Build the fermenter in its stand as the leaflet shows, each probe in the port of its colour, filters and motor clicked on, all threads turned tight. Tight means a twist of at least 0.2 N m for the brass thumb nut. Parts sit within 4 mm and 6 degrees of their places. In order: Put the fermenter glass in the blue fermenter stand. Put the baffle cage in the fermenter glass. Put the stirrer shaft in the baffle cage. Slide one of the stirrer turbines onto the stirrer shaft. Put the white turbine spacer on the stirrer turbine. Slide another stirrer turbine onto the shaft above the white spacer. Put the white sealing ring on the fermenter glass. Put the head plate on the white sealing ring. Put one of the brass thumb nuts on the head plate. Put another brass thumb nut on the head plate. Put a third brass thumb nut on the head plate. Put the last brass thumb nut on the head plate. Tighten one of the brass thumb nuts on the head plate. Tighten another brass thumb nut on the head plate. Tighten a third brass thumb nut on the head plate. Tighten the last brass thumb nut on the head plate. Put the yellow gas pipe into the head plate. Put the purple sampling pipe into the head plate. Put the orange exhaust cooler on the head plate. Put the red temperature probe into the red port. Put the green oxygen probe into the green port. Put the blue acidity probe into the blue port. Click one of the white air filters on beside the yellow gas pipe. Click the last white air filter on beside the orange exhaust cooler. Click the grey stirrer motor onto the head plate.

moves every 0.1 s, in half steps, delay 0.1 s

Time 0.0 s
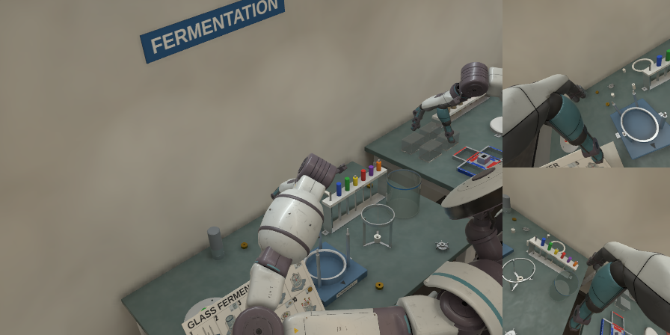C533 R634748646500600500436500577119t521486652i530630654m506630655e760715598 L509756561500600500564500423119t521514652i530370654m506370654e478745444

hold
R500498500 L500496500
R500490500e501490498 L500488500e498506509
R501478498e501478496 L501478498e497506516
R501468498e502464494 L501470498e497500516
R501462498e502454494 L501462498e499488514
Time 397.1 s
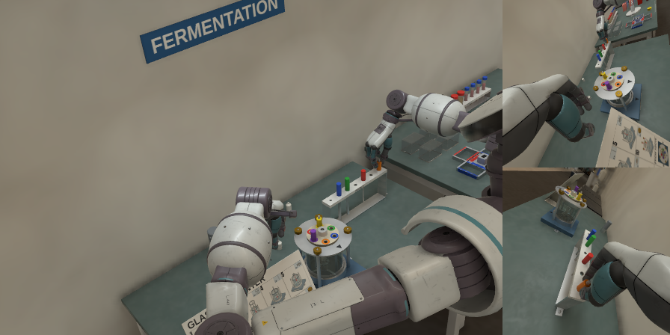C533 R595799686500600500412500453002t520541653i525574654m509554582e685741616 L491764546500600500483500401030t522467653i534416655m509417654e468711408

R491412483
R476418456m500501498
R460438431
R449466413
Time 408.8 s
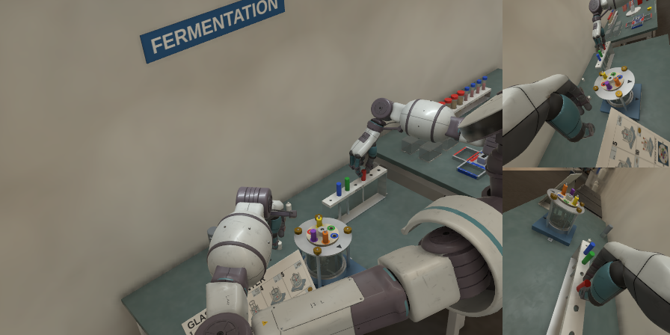C533 R578801672501600500411501454002t521542652i524575654m509554589e682744615 L491764546500600500483500401030t522467653i534416655m509417654e468711408

Rm500500496
Rm500500496
Rm500500496
R500496500
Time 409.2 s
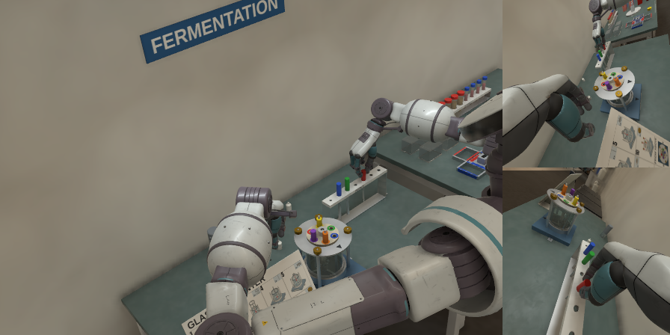C533 R578801672501600500411500454001t521543653i525575655m509554585e682744615 L491763546500600500483500401030t522467653i534416655m509417654e468711408

R500480500m500500496
R500458500
R500432500
R501416498t504521493m500502498
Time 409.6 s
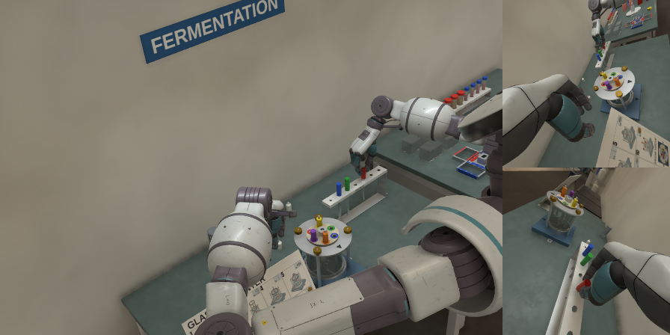C533 R578795672501600500411501454001t521543653i525575655m509554580e683742616 L491763546500600500483500401030t522467653i534416655m509417654e468711408

R500408500
R500408500e505462514
R498406499e502460514
R498402496e500460513
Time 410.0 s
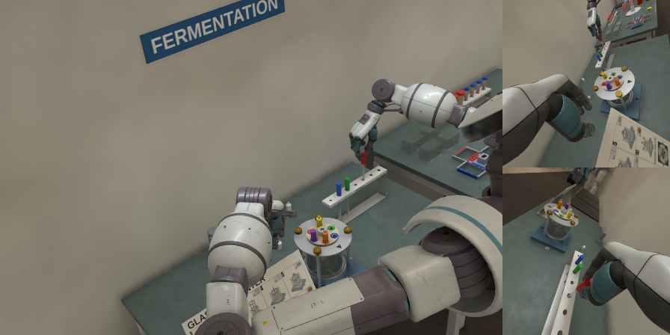C533 R578776672500600500411501454002t521543653i525575655m509556579e684734618 L491764546500600500483500401030t522467653i534416655m509417654e468711408

R489398484e497464510
R480402470e495468509
R465416448499504502500e498478506
R453434431499510502500
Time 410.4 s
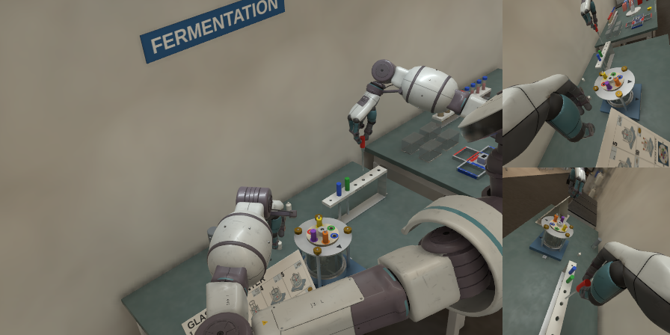C533 R575756667501600500411501454002t521543653i525575655m509556579e683728620 L491764546500600500483500401030t522467653i534416655m509417654e468711408

R445458417500514500500
R442474412500514500500
R438482410499514502500
R437482408499514502500t505521493
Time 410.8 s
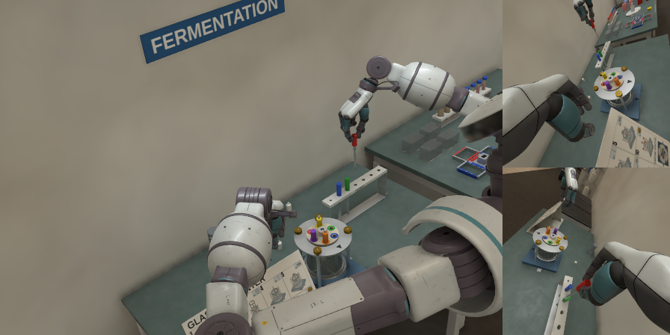C533 R564748650501600501407501463002t521543653i525575655m509556579e682728620 L491764546500600500483500401030t522467653i534416655m509417654e468711408

R437484408499514502500e480500503
R437482408499514502500
R438482410499514502500
R438484410499514502500
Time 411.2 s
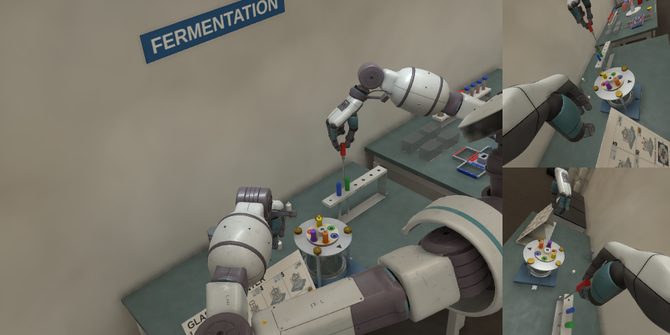C533 R551744632500600500404500472002t522543653i525575655m509556579e677729621 L491763546500600500483500401030t522467653i534416655m509417654e468711408

R437484408499514502500
R437482408499514502500
R437482408499514502500
R440484408500514500500e440494502
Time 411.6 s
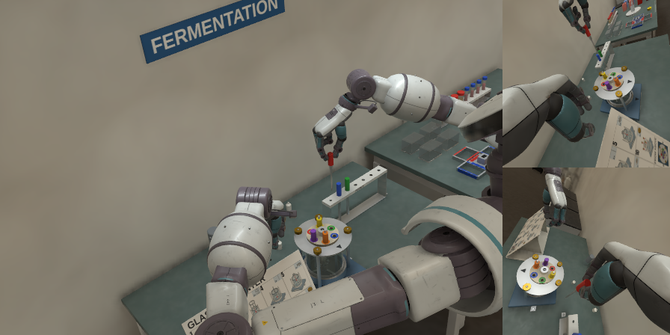C533 R538741613500600500402500482002t522543653i525575655m509556579e666729621 L491764546500600500483500401030t522467653i534416655m509417654e468711408

R440488408500512500500e437494500
R438498410500512500500e434500494
R444526419499510502500e442518490
R454552432500508503500
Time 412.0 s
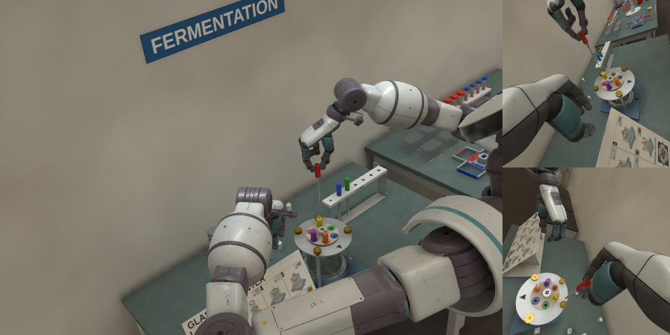C533 R525740594500600500400500492002t522543653i525575655m509556579e653729620 L491763546500600500483500401030t522467653i534416655m509417654e468711408

R470570457
R484564478t505521492i502479492
R496552492500500500500
R501538496
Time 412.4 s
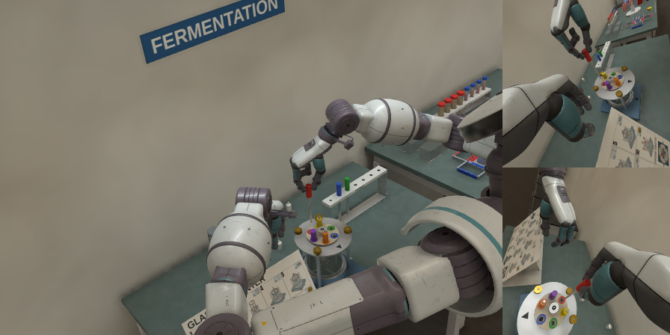C533 R520753586500600500400500494002t522543653i524575654m509556579e650737618 L491763546500600500483500401030t522467653i534416655m509417654e468711408

R500518500
hold
hold
hold
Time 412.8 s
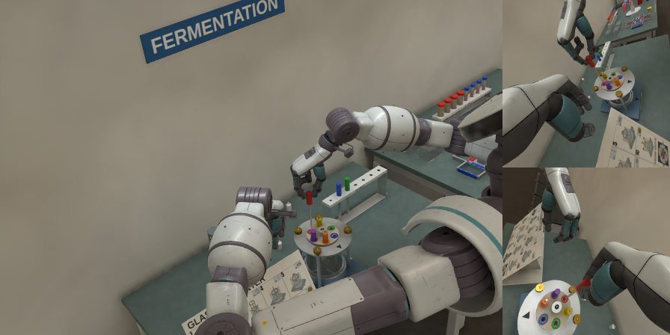C533 R520756586500600500400500494003t523542652i524575654m509556579e650738617 L491763546500600500483500401030t522467653i534416655m509417654e468711408

hold
R500504500
R499508502
R499510502
R499510502500500503500
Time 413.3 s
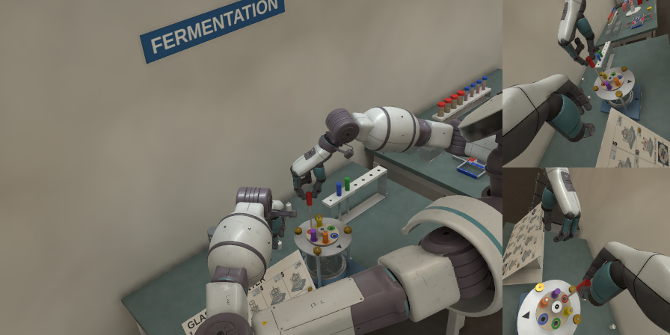C533 R520757586500600500400500494003t523542652i524575654m509556579e651738617 L491764546500600500483500401030t522467653i534416655m509417654e468711408

R499510502
R500510500
R500508500
R500510500
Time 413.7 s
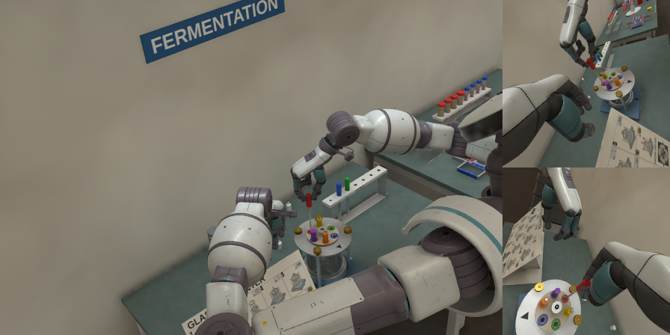C533 R520759586498600500400498494003t523542652i524575654m509556579e652740617 L491763546500600500483500401030t522467653i534416655m509417654e468711408

R499510502
R500508500
R500506500
hold
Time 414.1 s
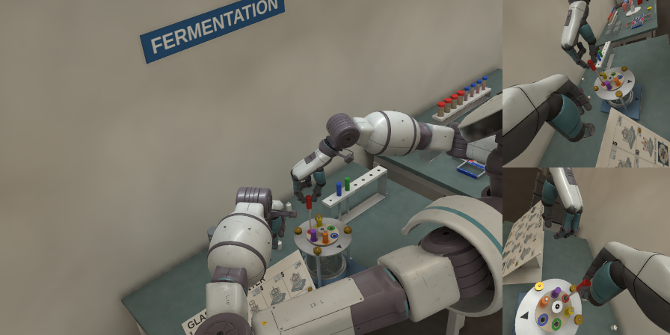C533 R519761586498600500400498494003t523542652i524575654m509556579e652741616 L491764546500600500483500401030t522467653i534416655m509417654e468711408

hold
hold
R498518499
R498540499
R501560498
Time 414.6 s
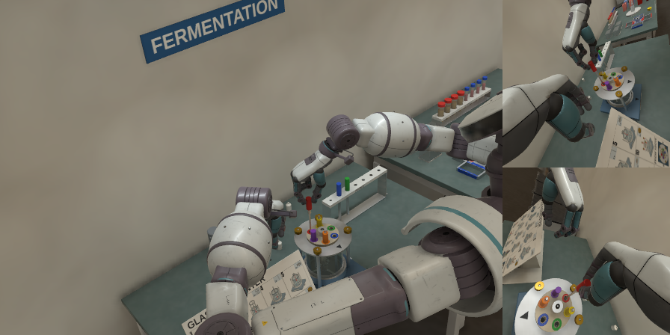C533 R519765586499600500400499494003t523542652i524575654m509556579e652743616 L491764546500600500483500401030t522467653i534416655m509417654e468711408

R500566500e513524490
R500572500501500498500
R500568500t503521493
R501558498
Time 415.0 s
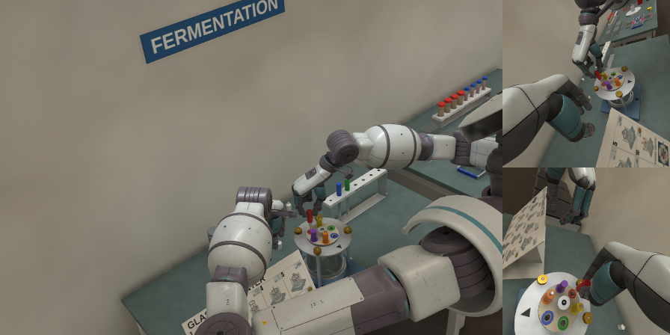C533 R519779586499600500400499494003t523542652i524575654m509556579e655748613 L491763546500600500483500401030t522467653i534416655m509417654e468711408

R501542498
R500528500
R500522500
R500512500
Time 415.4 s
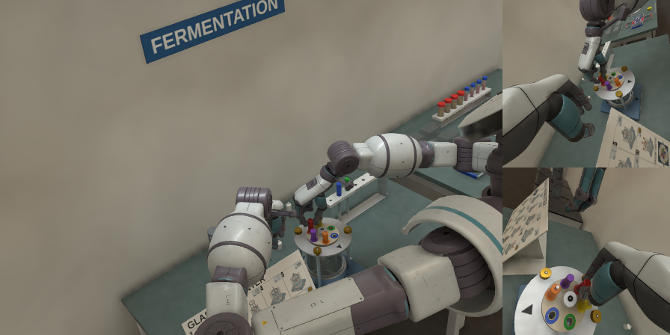C533 R519786586499600500400499494003t523542653i524575654m509556579e656752612 L491763546500600500483500401030t522467653i534416655m509417654e468711408

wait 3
R500500500t502511497i502489497
Rt499500500i500499500
Rt500499500i500501500
hold
